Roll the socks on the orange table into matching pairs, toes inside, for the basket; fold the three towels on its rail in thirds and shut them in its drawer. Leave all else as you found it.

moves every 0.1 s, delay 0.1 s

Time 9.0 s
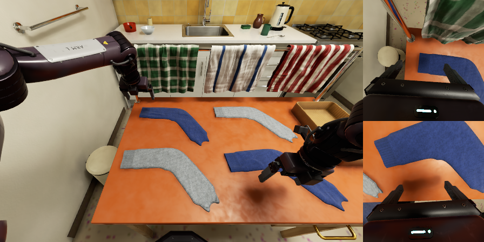C546 R578615296487599501599513495110e629532237 L451606394500594534600500499110e421527302 E500546

R484503509500502512500e507528502
R481504510500501513500e506529504
R478504512501500515500e503531506
R474503513501500516500e503535510
R470502514500498516500
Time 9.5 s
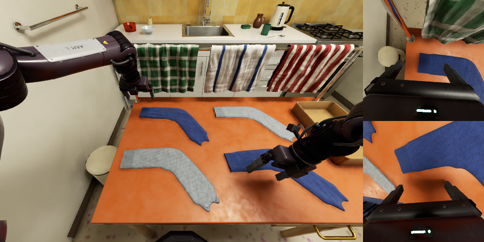C546 R568618303462593502592538493110e632545237 L451606394500594534600500499110e421527302 E500546

R466501515500496516500
R462501516500495516500e495535524 L499500499
R458499516501494515500e493529528
R455497515501491514500e490525534
R453496513501489512500e486523539
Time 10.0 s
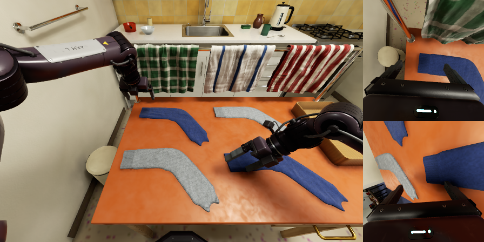C546 R548618312437577497577563501110e630563248 L451606394500594534600500499110e421527302 E500546

R452496512501488511500e483517542
R450496510501487509500e480511544
R452497508502486506500e477504546
R454498506503485504500e474497546
R458498504503485502500e472490545
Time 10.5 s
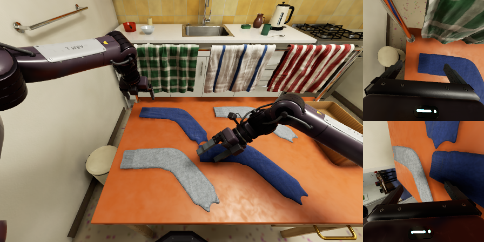C546 R522616318428566480563575520110e621570271 L451606393500594534600500499110e421527302 E500546

R462500503504485499500e470483543
R468502504505485496500e467478541
R474503505506486494500e466474537
R481505507507487491500e465467532
R488506510508488490500e465464526
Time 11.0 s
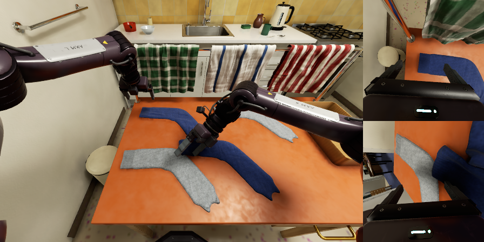C546 R504618321440573467558568544110e604560293 L451606393500594534600500499110e421527302 E500546

R494506514509489489500e465463521
R501504517509491488500e465462515
R506502521510492487500e466463511
R510498524511493487500e466464507
R513495526511494487500e468465503
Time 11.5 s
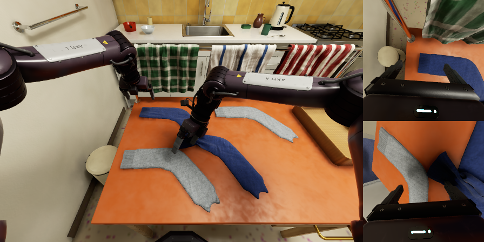C546 R504620331465589472561545565110e586539303 L451606393500594534600500499110e421527301 E500546

R515492527510496488500e470469500
R516488527510496489500e472471497
R517486526510497489500e474473495
R517485524510498490500e477478495
R515484522508498491500e480483495
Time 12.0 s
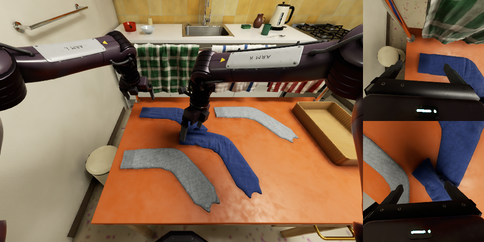C546 R512614347488598488563517576110e572521301 L451606393500594534600500499110e421527301 E500546

R513485519507499493500e482486495
R511487515506499494500e485489495
R509489510505500495500e488492497
R506492506503500497500
R503495503
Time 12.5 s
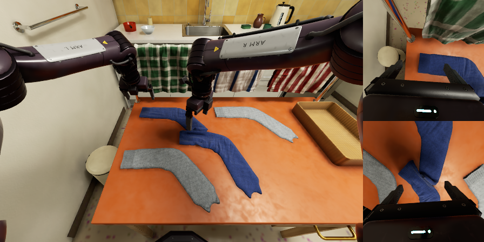C546 R518607356499600499562501578110e564513298 L451606393500594534600500499110e421527301 E500546

hold
hold
hold
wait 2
R501499497
hold
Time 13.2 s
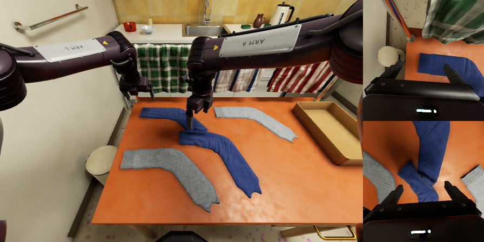C546 R519607357500600499562501578110e564512298 L451606393500594534600500499110e421527301 E500546

R501499498
hold
hold
R499507504501500500484 L502507497500500500485
R497515509501500500468e491519512 L505515496500500500470
R496518512e490526515 L505519497
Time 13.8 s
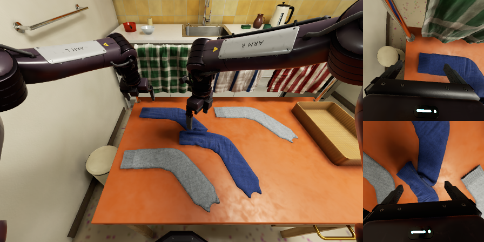C546 R518609358500600500562500578110e564513299 L452609393500594534600500499110e421528302 E500546

R497517512500500500460e489524513 L505518497500500500460
R497517511500500500460e487522511 L505517496500500500460
R496517511500500500460e486523510 L505516495501500500460
R496517511500500500460 L505517495501500500467
R497515510501500500471 L505516496
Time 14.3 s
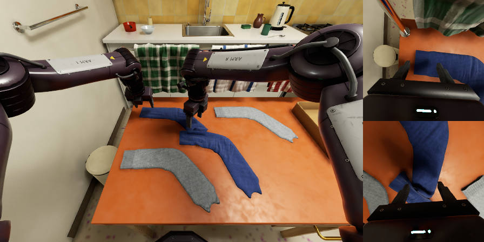C546 R516619365500600499562500578067e559525305 L454619391500594534600500499070e421532303 E500546

R499509506 L503510497
hold
hold
hold
hold
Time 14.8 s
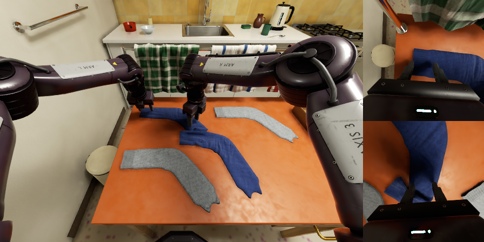C546 R515622367500600500562500578045e556529306 L455622391500594535600500499050e421534304 E500546

hold
hold
hold
L502499498
hold
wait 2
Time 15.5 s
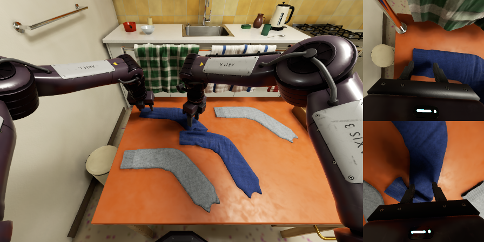C546 R515622368500600500562500578045e556529306 L456622391500594534600500499050e421534304 E500546

R500500498 L501500499
R500502498 L501501500
R501503498 L500503500
R501503499 L500503500
R501503499 L500503500
R501503498 L501502500
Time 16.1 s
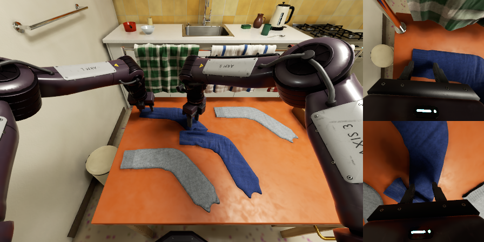C546 R515624367500600500562500578045e556529306 L456624391500594534600500499050e421535304 E500546

R501503498 L501502500
R501502499 L500502500
R501502499 L500502500
R501502498 L500502500
R501501498 L500502499
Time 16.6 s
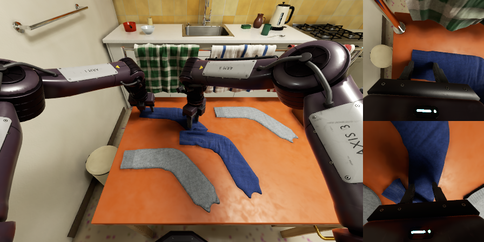C546 R515626367500600500562500578045e556530306 L456626392500594534600500499050e422536305 E500546

R501500499 L500502499
R500501499 L500502500
R500501498 L501502500
R501501498 L501503499
L501502499
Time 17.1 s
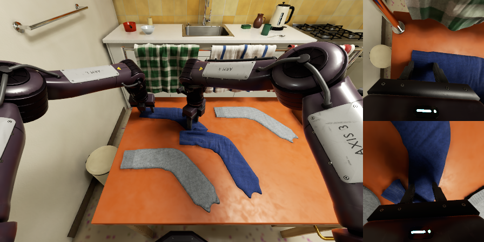C546 R515626367500600500562500578045e556531307 L456628393500594534600500499050e423537305 E500546

R501501498 L500502500
R501502499 L500503500
R501503499499500500495 L500503499499500500493
hold
R500501499500500500500
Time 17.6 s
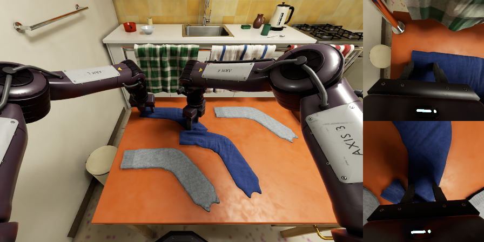C546 R515628368500600500562500578045e555532307 L456628393500594534600500500050e423538306 E500546

R501501499 L501503499500501500504
R501502499 L501503499500501500510
R501502499 L500503498500500500500
R500502499500500500494 L500504498500500500495
L500504498
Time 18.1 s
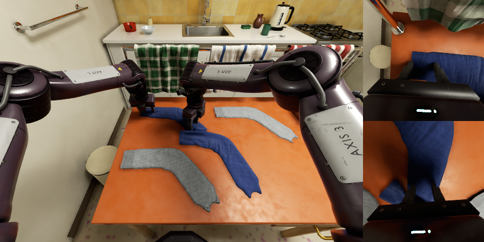C546 R515629368500600500562500578035e555533307 L456628394500594535600500499054e424538306 E500546

R501501499
hold
R501502499
hold
hold
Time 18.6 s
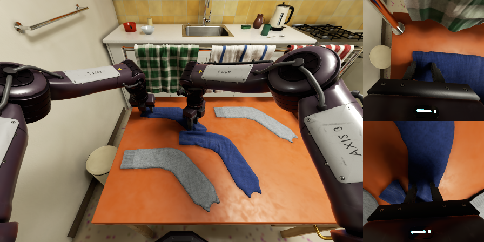C546 R515629368500600500562500578034e555533308 L456628394500594535600500499039e423538306 E500546

hold
R501502499500500500496 L501505499499500500494
hold
L500504498
hold
hold
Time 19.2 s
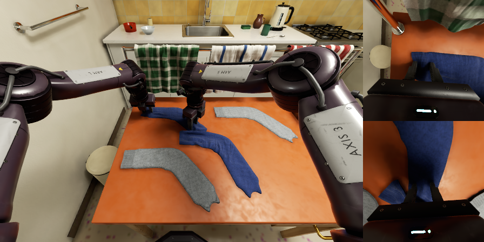C546 R515629368500600500562500578031e555533308 L456628394500594534600500499033e424538306 E500546

hold
R500502498500500500495 L500504498500500500496
hold
R501502499 L500504498499500500496
hold
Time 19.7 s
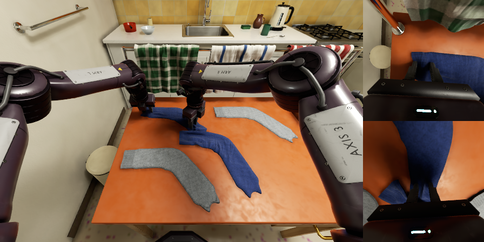C546 R515629368500600500562500578026e555533308 L456628394500594535600500499033e424538306 E500546

hold
hold
R501503499500500500496 L501504498500500500494
hold
L500504498
hold
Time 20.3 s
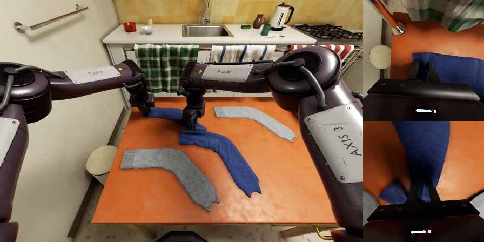C546 R515629368500600500562500578026e555533308 L456628394500594535600500499024e424538306 E500546

R501502498
hold
R501503499500500500495 L500504498499500500495
hold
hold
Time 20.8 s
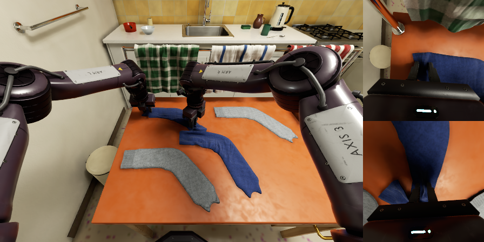C546 R515629368500600500562500578017e555533308 L456628394500594535600500500024e424538306 E500546

hold
hold
hold
R501503498500500500495 L500504498500501500494
hold
L500504498499500500500
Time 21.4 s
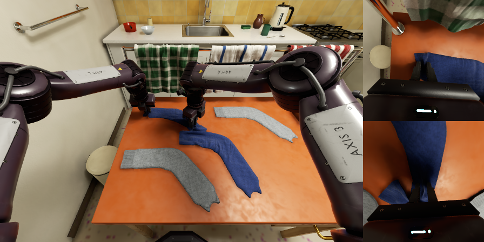C546 R515629368500600501562500578017e555533308 L456628394500594535600500499013e424538306 E500546

hold
hold
hold
R501503499499500500497 L500504498500500500496
R501503499499500500505
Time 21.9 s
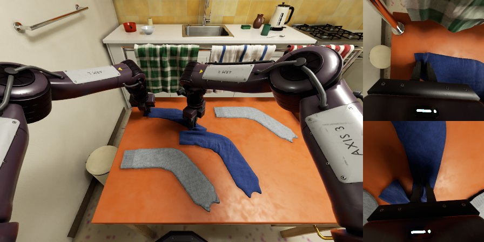C546 R515629368500600500562500578009e556533308 L456628394500594535600500499013e424538306 E500546

R501503498500500499490
hold
R501503498500500500506
hold
hold
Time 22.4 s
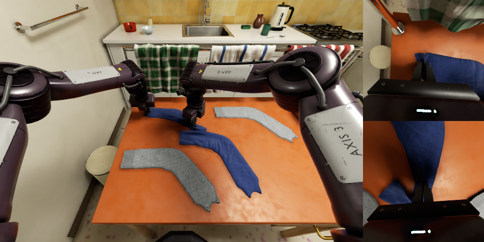C546 R515629368500600501562500578003e555533308 L456628394500594535600500499009e423538306 E500546

hold
hold
hold
R501503499499500500497 L500504498499500500497
hold
R501504498
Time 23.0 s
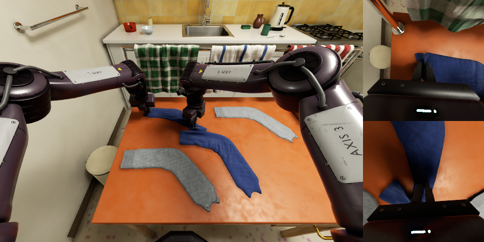C546 R515629368500600500562500578008e555533308 L456628394500594535600500499009e424538306 E500546

R501504498500500500505
R501503498
hold
R501503499500500500490
hold
R501504498
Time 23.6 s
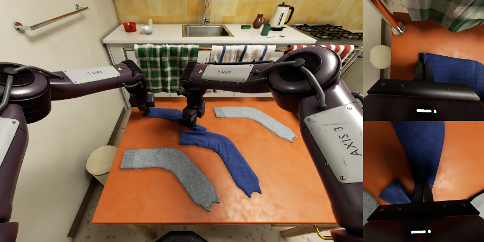C546 R515629368500600500562500578004e555533308 L456628394500594535600500499005e424538306 E500546

hold
hold
R501503499
L500505498
hold
R501504498 L500504498
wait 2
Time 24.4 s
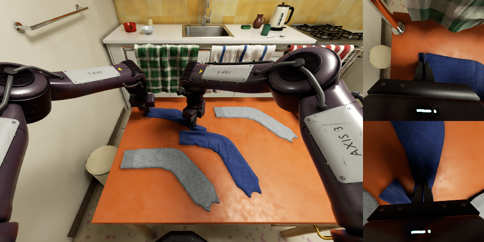C546 R515629368500600500562500578003e555533308 L456628394500594535600500499005e424539306 E500546

R501503498
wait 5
R501504499
hold
R501503498
hold
L501505498
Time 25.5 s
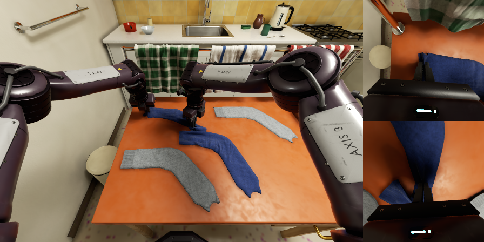C546 R515629368500600500562500578003e555533308 L456628394500594535600500499005e424539306 E500546

hold
L500504498
hold
R501504499
hold
R501503498
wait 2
L500505498
hold
L500504498
R501504499
hold
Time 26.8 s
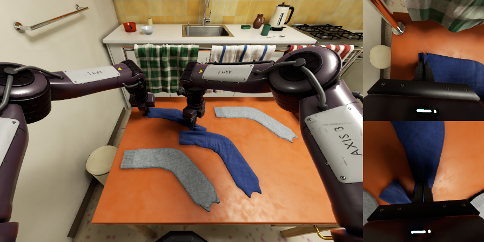C546 R515629368500600500562500578003e555533308 L456628394500594535600500499005e424539306 E500546

hold
hold
R501503498 L501505498
hold
hold
L500504498
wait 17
R500495502 L500496497
R499486505e491505501 L500489497
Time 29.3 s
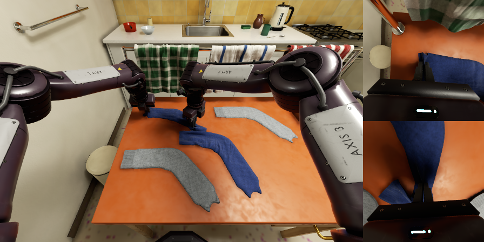C546 R515629368500600500562500578003e555533308 L456628394500594534600500499005e424538306 E500546

R499481505 L499482497
R500481501 L500480496
R500480499 L501481495
R501482498 L500482494
R501484498500501500500 L501484494499501500500
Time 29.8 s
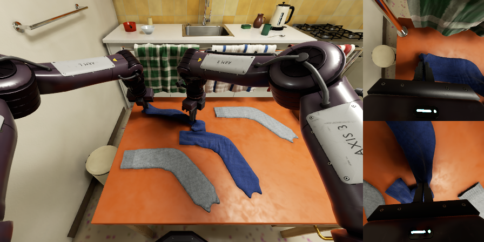C546 R514619370500600500562500578003e554531307 L455619392500594534600500499005e422534304 E500546

R502485496500503500500 L503485493497502501500
R504485492500503499500 L505485491496503501500
R506485489500503500500e503488497 L508485490497503500500
R507485486500503500500 L510486488497503500500
R508485483500502500500 L510485486496502501500
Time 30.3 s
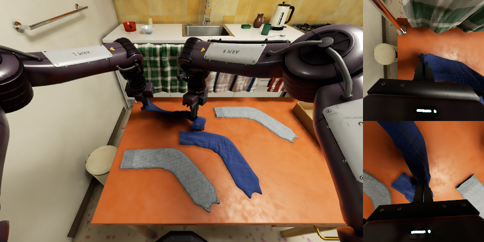C546 R516610367500600500566500575003e556525304 L458611388502596529600500495005e422529302 E500546

R509486481499502500500 L513486485496502501500
R511487478499503500500 L515487484497503500500
R511487475500503500500 L517487482497503500500
R512487473500503500500e523489490 L517487481497503500500
R514488471500503500500e522487488 L520487480496503500500
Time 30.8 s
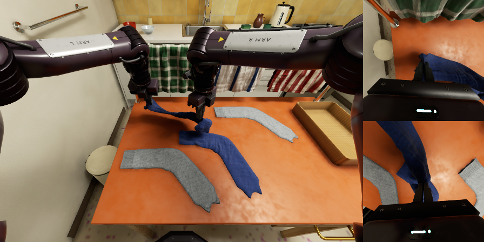C546 R521603355500600500569500572003e568518301 L465603380502597523599500490005e424524301 E500546

R514488469499503500500e523488487 L520488479496502501500
R515489466499503500500e523485483 L521489479497502501500
R514491467e521486483 L521491479497503500500
R509494479500501500500 L513494486
R503498492
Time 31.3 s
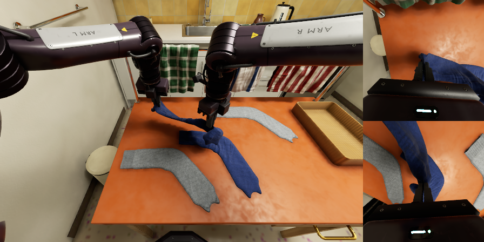C546 R528598339500600500572500569003e582510292 L476598370502599517599500485005e427520301 E500546

R499500499
hold
hold
hold
L500498497
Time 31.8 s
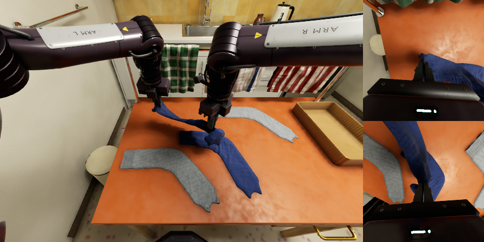C546 R528598339500600500572500569003e584510291 L476598369503599517599500485005e427520300 E500546

hold
hold
hold
hold
hold
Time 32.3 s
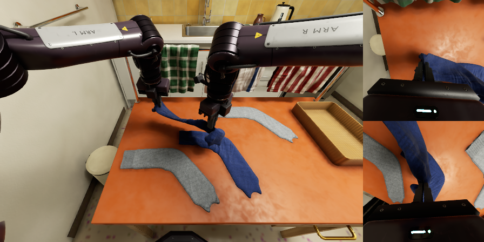C546 R528598339500600500572500569003e584510291 L476598369503599517599500485005e427520300 E500546

hold
hold
hold
hold
hold
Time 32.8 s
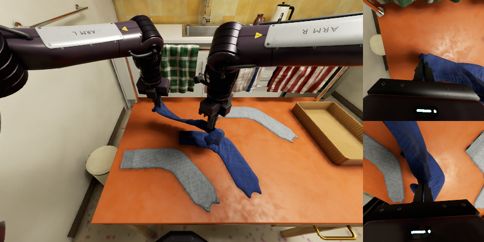C546 R528598339500600500572500569003e584510291 L476598369503599517599500485005e427520300 E500546

hold
hold
hold
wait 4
R503499498500501500500 L504499498
R520499493500503500500 L522500497499501500500e524496503
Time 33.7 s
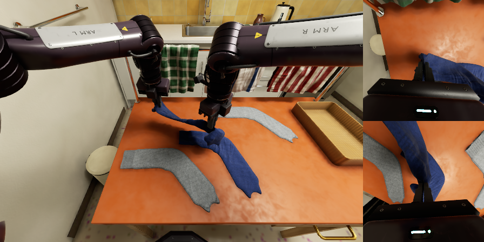C546 R528598339500600500572500569003e584510291 L476598369503599517599500485005e427520300 E500546

R538500488500504500500 L541500496497502501500e543496505
R545500485500504500500 L548499494497502502500e548500506
R543500486500505500500 L546500493497501501500e545505505
R536501486500505500500 L539501493497501500500
R530500486500505500500 L533501493497502500500
